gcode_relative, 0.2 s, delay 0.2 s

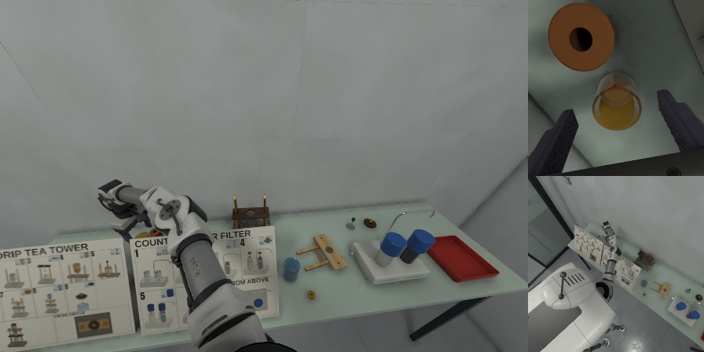R 705 518 97, 0 -1 -100, -99 17 0, 78. Base. Camera 258 2 701, 82 2 -57, 2 -100 0

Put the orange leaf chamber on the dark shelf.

G91 G1 X0.4 Y2.2 Z-11.7
